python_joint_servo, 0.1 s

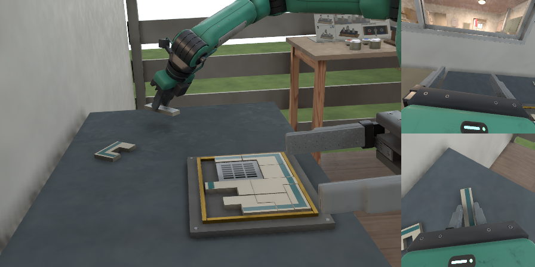R joints 91 46 -106 97 -129 79 100, 701 -340 66, 46 -39 -80, -65 -76 0, 28. L joints -13 29 43 142 -133 54 -1, 460 474 256, 100 4 -7, 4 -100 -7, 110. Torso joints 590. Base. Camera 539 797 414, 4 -93 -36, -100 -3 -5
right.servo_j([1.587, 0.797, -1.849, 1.685, -2.255, 1.374, 1.753])
right.gripper.move(0.028)
left.servo_j([-0.232, 0.509, 0.758, 2.484, -2.323, 0.951, -0.014])
left.gripper.move(0.110)
torso.move(0.590)
base.move(0.000, 0.000, 0.000)

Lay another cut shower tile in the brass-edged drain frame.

right.servo_j([1.591, 0.826, -1.849, 1.770, -2.283, 1.303, 1.663])
right.gripper.move(0.017)
